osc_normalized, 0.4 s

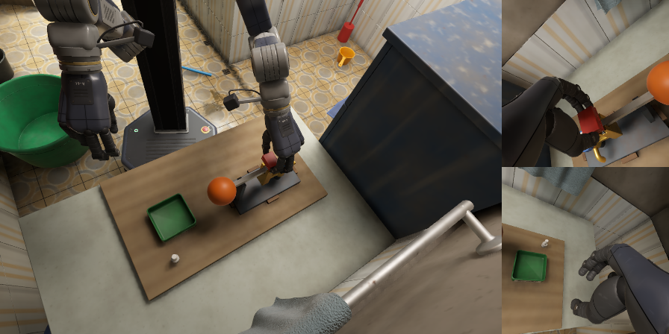R 492 -25 294, 0 0 -100, 100 0 0, 38, tips 15 21 124, 24 73 125, 6 73 125, -10 40 66, -21 39 60. L 496 319 193, -1 0 -100, -91 -42 1, 33, tips 15 -22 124, 25 -70 125, 7 -70 125, -10 -41 58, -21 -41 53. Base. Camera 805 140 783, -44 18 -88, 11 98 15

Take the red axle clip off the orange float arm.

[0.012, 0.111, -0.037, -0.001, 0.001, 0.041, 0.22, 0.000, 0.000, 0.000, 0.000, 0.000, 0.000, 0.000, 0.000, 0.000, 0.000, 0.000, 0.000, 0.000, 0.000, 0.000, -0.068, -0.020, 0.043, 0.000, 0.000, 0.000, 0.62, -0.004, 0.091, 0.066, 0.005, -0.051, 0.030, 0.000, -0.053, 0.030, -0.005, -0.012, -0.017, -0.002, -0.005, -0.011, 0.000, 0.000, 0.000]
